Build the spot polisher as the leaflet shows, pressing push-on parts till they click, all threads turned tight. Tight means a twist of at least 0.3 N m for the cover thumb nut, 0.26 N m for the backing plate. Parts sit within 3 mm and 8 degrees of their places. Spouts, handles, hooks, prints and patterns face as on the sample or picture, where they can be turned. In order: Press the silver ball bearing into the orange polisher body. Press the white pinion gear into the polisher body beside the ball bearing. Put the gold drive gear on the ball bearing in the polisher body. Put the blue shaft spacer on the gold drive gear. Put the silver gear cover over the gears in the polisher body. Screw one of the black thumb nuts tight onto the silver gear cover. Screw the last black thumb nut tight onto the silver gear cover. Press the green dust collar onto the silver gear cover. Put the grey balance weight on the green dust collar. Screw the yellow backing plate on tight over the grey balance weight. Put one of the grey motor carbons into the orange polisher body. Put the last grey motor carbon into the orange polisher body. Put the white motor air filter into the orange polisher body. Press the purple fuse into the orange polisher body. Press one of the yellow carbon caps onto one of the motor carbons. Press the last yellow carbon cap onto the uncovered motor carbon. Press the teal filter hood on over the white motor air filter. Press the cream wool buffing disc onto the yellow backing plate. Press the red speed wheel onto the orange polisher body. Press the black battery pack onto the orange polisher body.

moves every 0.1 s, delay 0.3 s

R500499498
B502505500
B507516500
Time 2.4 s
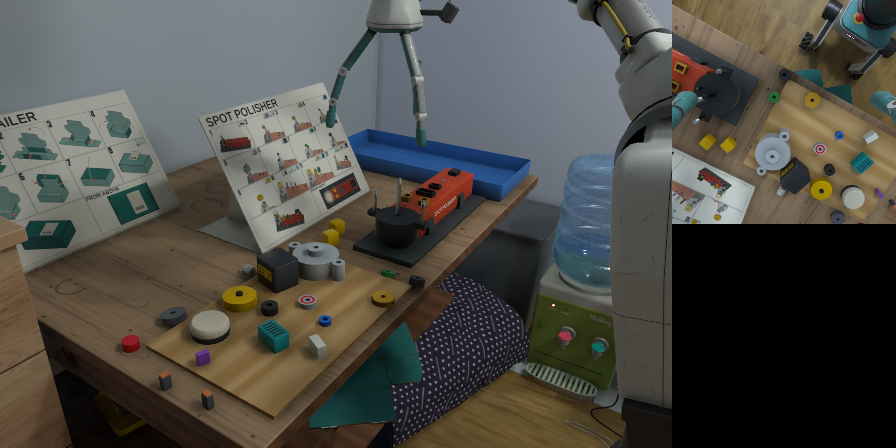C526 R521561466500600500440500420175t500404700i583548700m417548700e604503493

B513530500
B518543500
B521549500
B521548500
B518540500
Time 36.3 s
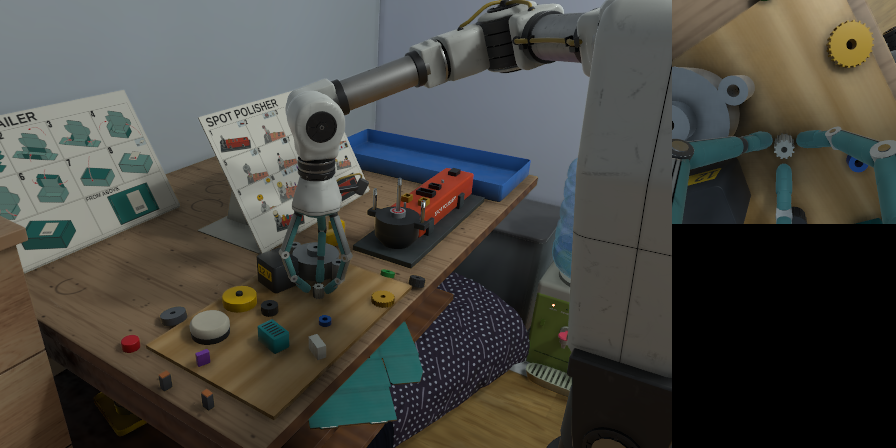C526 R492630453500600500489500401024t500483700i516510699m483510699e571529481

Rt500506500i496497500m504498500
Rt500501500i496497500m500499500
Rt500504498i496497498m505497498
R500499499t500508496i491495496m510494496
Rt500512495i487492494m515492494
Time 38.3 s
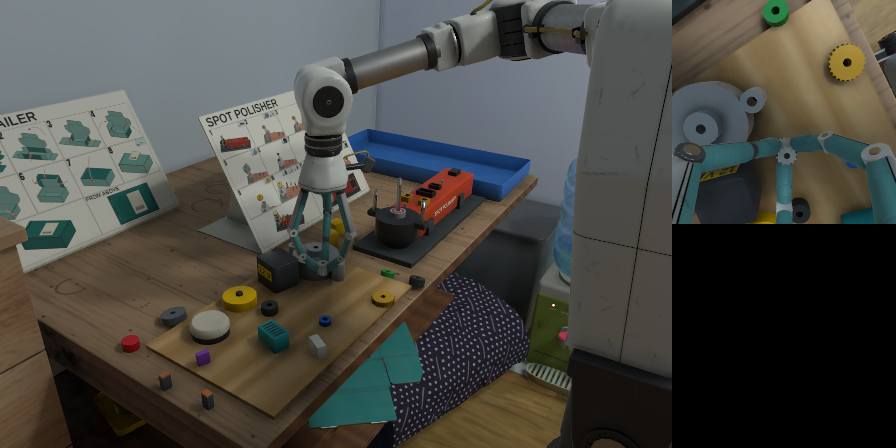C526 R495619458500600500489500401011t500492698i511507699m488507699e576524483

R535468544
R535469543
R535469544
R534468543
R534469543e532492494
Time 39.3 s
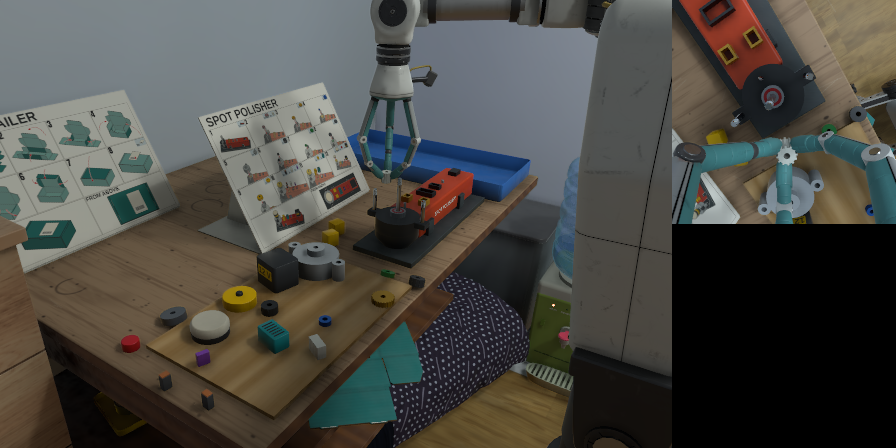C526 R526591497500600500489500401011t500492698i510507699m488507699e612516481

R511540513
R505549505
R502545500
R500534498
R500519498
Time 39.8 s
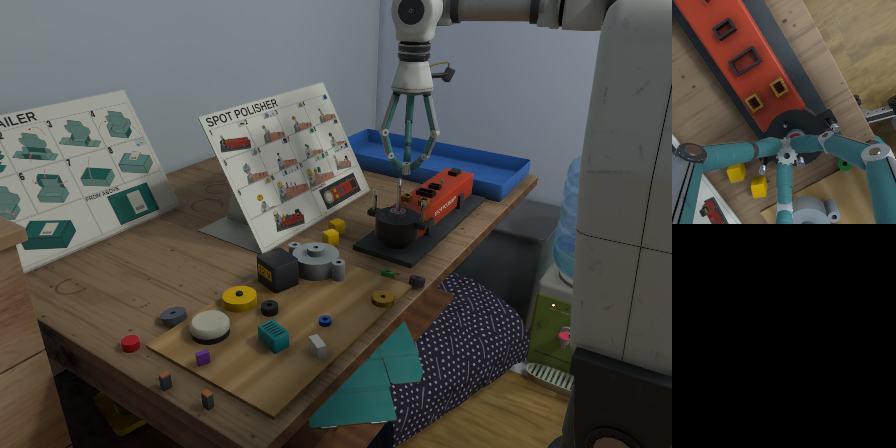C526 R536596509500600500489500401011t500492699i510507699m488508699e619517479

hold
hold
hold
hold
hold
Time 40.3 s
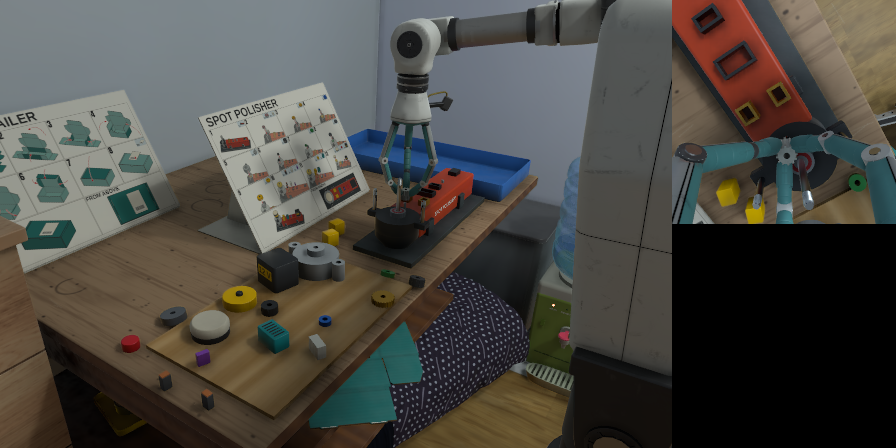C526 R536608510500600500489500401011t500492699i510507699m488508699e618520479

hold
R500498498
hold
Rt499507498i485495495m516493494
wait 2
R500501498
R500503498i487493494m517493493
R501504498
R501503498
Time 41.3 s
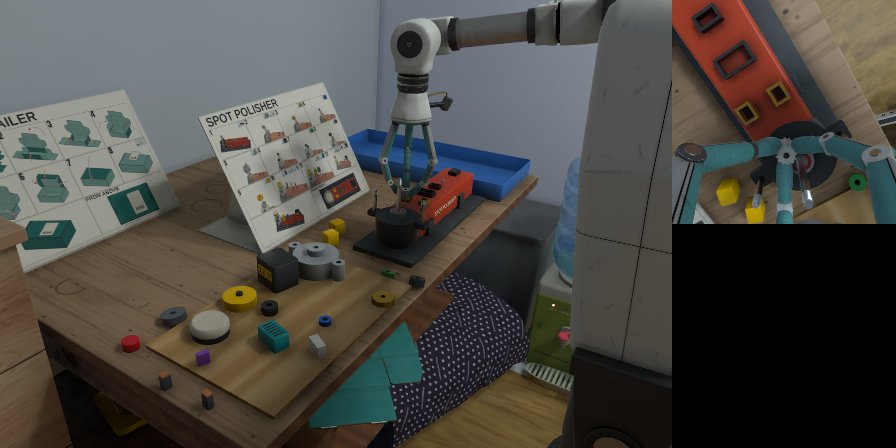C526 R536608509500600500489500401011t500491699i510508699m488508699e619520479

R500502498
R500502498
hold
R500500499
hold
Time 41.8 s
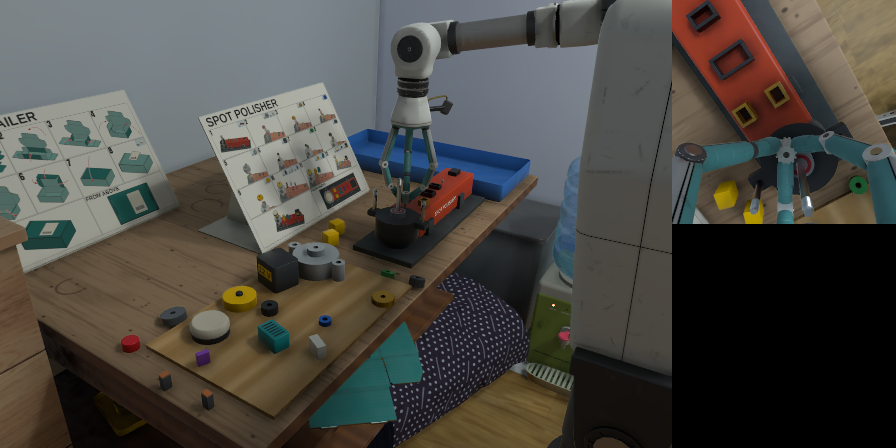C526 R536610509500600500489500401011t500491699i511508699m489508699e618520479

hold
Rt499508497i486493495m515493494
Rt499509497i485493495m516492494
R500500498i484493494m517491493
Rt500507497i488495495m513493495
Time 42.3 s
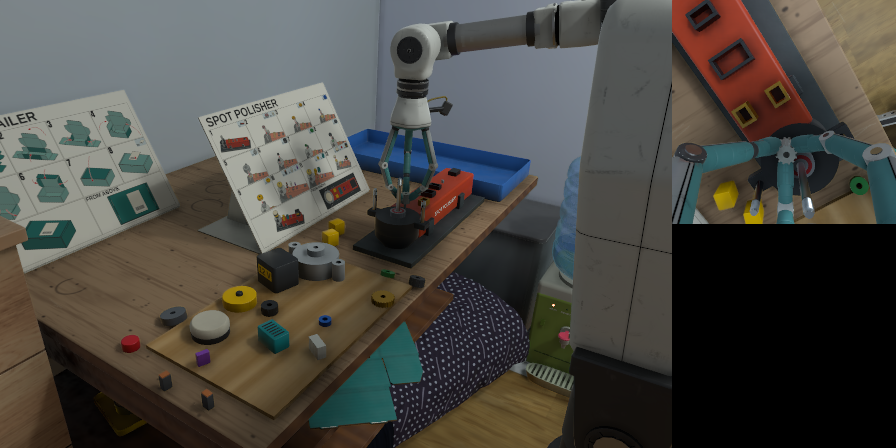C526 R536610509500600500489500401011t500491699i511507699m489508699e618521479

Rt500502499i496498499m504498499
R501499499t500499500i501500500m500501500
R501498499t500499500i501501500m499501500
R500496499t500498500i501501500m499501500
R500493498t500497500i502501500m498501500
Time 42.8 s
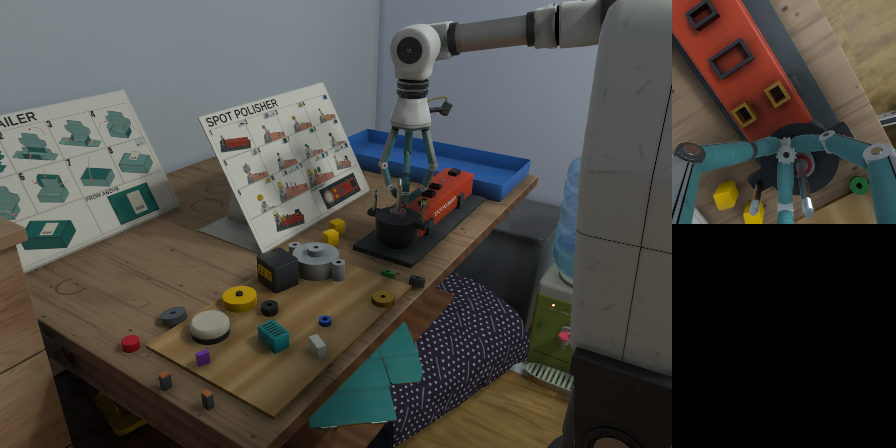C526 R536610509500600500489500401012t500490699i512507699m488508699e618521479

R500490497t500497500i503502500m497501500
R500487496t500496500i502501500m498501500
R500487496t500496500m499500500e501494500
R500490497i499499500m501499500
R500493498i500499500
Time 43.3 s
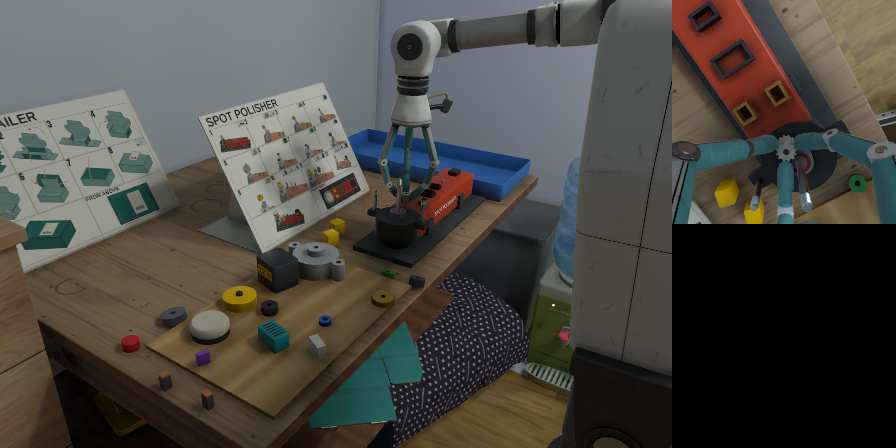C526 R536608509500600500489500401020t500486699i515510699m485510699e619520479

Rm500499500
hold
hold
R500499499t500504500i497498500m503498500
hold
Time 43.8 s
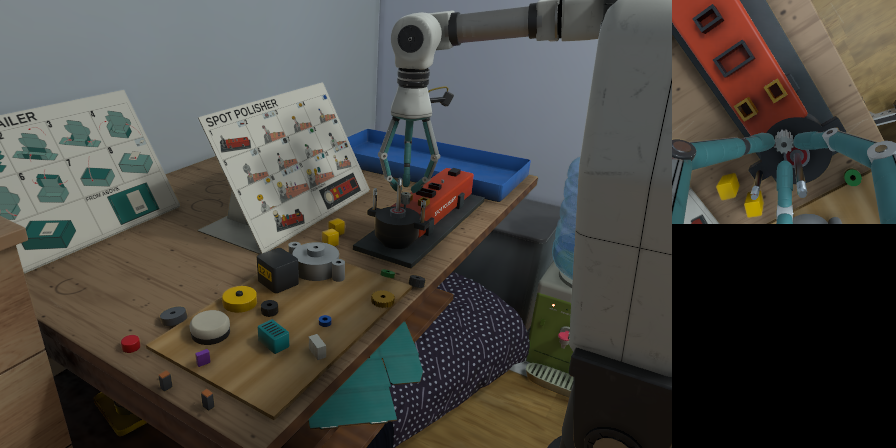C526 R536605508500600500489500401022t500483699i515509699m485509699e619519479

Rt500504500m503498500
Rt500504500i497498500m503498500
Rt500504500m503498500
Rt500504500i497498500m503498500
Rt500504500i497498500m503498500
Rt500504500m503498500
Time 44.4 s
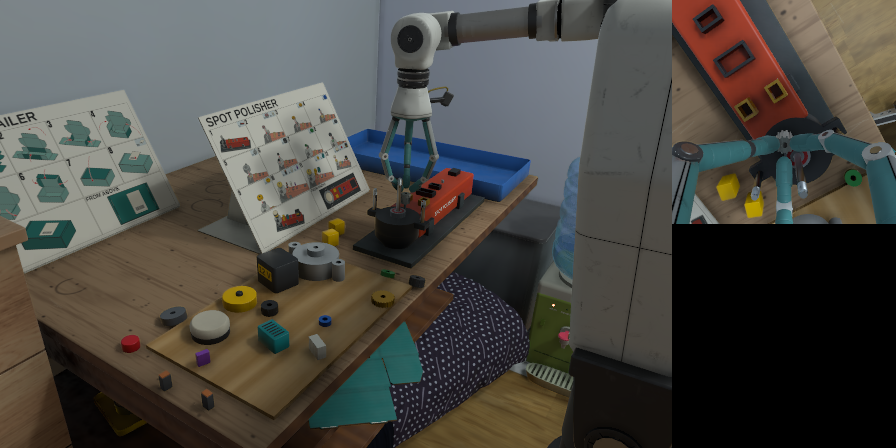C526 R536605509500600500489500401011t500489699i511506699m489506699e619519479

Rt500504500i497499500m503498500
Rt500504500i497499500m503498500
R500501498t500503500m504498500
R500506498i497498500m504497500
R500510498i496497500
R501512499
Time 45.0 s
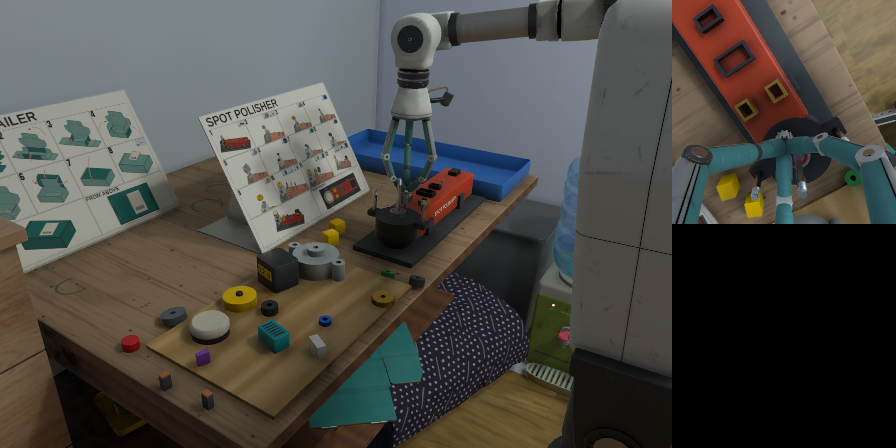C526 R536605509500600500489500401001t500495700i507504699m494504699e619519479

R501514499t500506498i495497498m506496497
R501517499t500511496i489494495m512493495
R501520499t500515494i485491492m517490492
R502522499
R502519499
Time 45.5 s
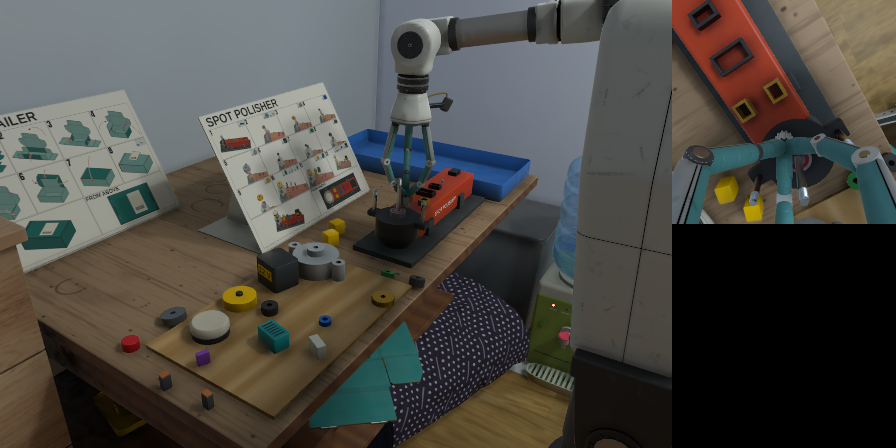C526 R535608509500600501489500401000t500496700i505503700m495503700e618519479

hold
R502515498i485490494
hold
hold
R502509499t500511496i487491494m514490494
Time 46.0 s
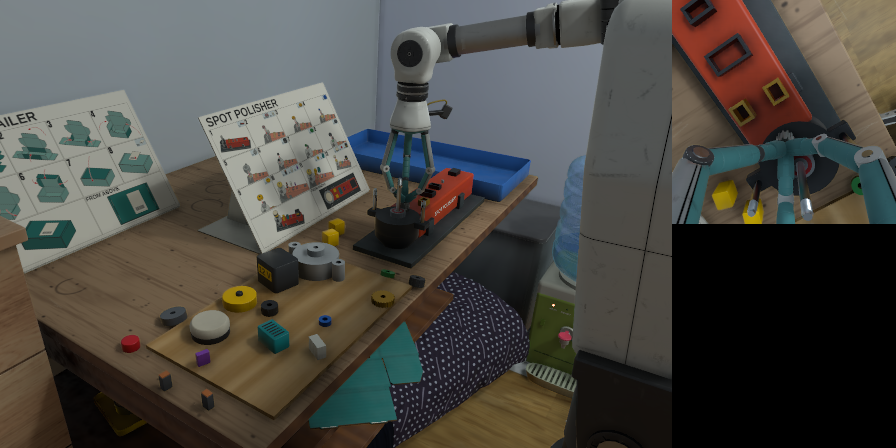C526 R535611509499600501489501401000t500498699i505504698m496504698e618520479

R502503499t500503499i494495498m506494498
R502500499t500495500i501500500m498499500
R502495498t500492501i504502501m494501501
R502483498
R500467497
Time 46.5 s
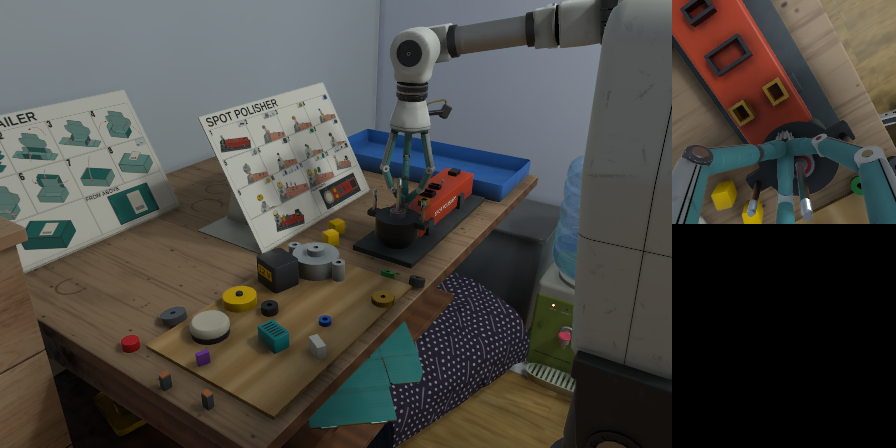C526 R535611509500600500489500401000t500496699i505504699m496504699e618520479

R499450494m499501500
R497443488500499500500t500497500i503501500m498502500
R494450473t500492500i508504500m493505500
R490465457500498500500t500487500i512507500m489507500
R487488445t500484500i514508500m486508500
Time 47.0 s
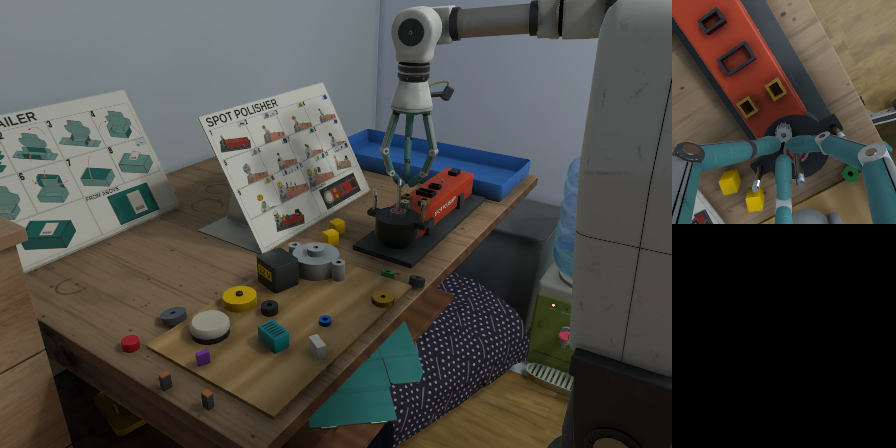C526 R536600508500600500489500401009t500489700i509506699m491505699e619519479

R485507440500498500500i510506500m489506500e494498502
R485522440499498499500t500494500
R485529441499497500500
R486533442
R487535443499498500500
